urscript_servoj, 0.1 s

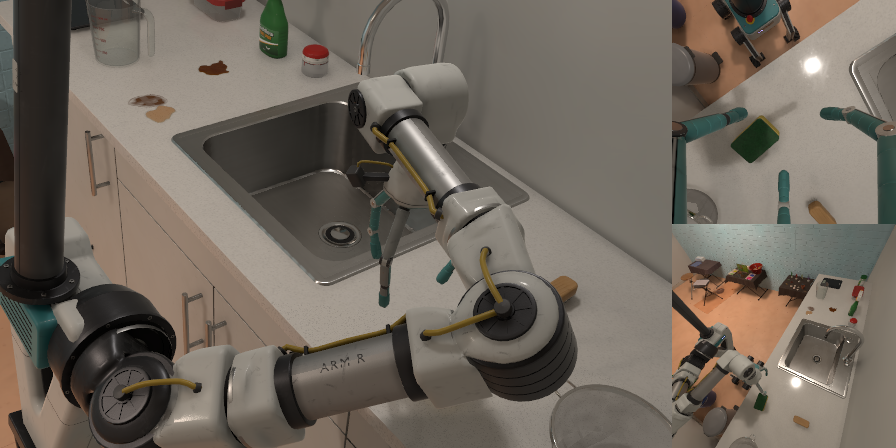R joints 130 40 -92 117 121 -95 50, 496 -99 1056, 0 1 -100, 88 47 0, 103, tips 0 -58 200, 50 29 200, -50 29 200. Torso joints 245. Base. Camera -173 -773 1852, 50 62 -60, 81 -58 8
servoj([2.2774, 0.6930, -1.6122, 2.0468, 2.1034, -1.6529, 0.8778])
rq_move(104)
set_thumb([0.000, -0.058, 0.200])
set_index([0.050, 0.029, 0.200])
set_middle([-0.050, 0.029, 0.200])
set_torso([0.245])
set_base([0.000, 0.000, 0.0000])

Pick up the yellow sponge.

servoj([2.2882, 0.8004, -1.6819, 2.0468, 2.0595, -1.6642, 0.9567])
rq_move(103)
set_thumb([0.000, -0.059, 0.200])
set_index([0.051, 0.029, 0.200])
set_middle([-0.051, 0.029, 0.200])
set_base([0.000, 0.000, 0.0002])
